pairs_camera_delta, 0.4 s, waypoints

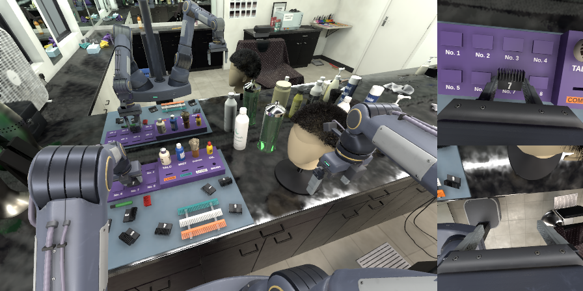R 316 112 528, 0 74 67, 96 -20 22, 110. L -359 148 769, -8 54 84, 96 -20 22, 49. Base. Camera 682, 0 -74 -67

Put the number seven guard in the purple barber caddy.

R: position x=+0 y=+0 z=+0 | L: position x=+1 y=+1 z=+0 rotation rx=+0.0 ry=+0.1 rz=+0.0 grip=-5 | base forward=+0 left=+0 turn_left=+0.0
